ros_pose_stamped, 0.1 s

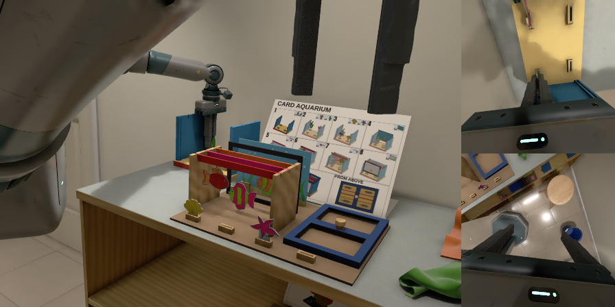R 419 -384 384, 0 -1 -100, 0 -100 1, 128. L 602 625 70, 0 1 -100, -83 -56 -1, 7. Base. Camera 174 -728 423, 34 90 -26, 94 -34 5
right_pose: {position: {x: 0.4189, y: -0.3841, z: 0.3843}, orientation: {x: 1.000, y: 0.000, z: -0.001, w: 0.004}}
right_gripper: {position: 0.1280}
left_pose: {position: {x: 0.6019, y: 0.6254, z: 0.0702}, orientation: {x: -0.882, y: 0.472, z: 0.001, w: 0.004}}
left_gripper: {position: 0.0074}
base: {forward: 0.0000, left: 0.0000, turn_left: 0.000}

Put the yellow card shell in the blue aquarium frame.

right_pose: {position: {x: 0.4190, y: -0.3839, z: 0.3844}, orientation: {x: 1.000, y: 0.000, z: -0.001, w: 0.004}}
left_pose: {position: {x: 0.6019, y: 0.6255, z: 0.0702}, orientation: {x: -0.882, y: 0.471, z: 0.001, w: 0.004}}
left_gripper: {position: 0.0087}
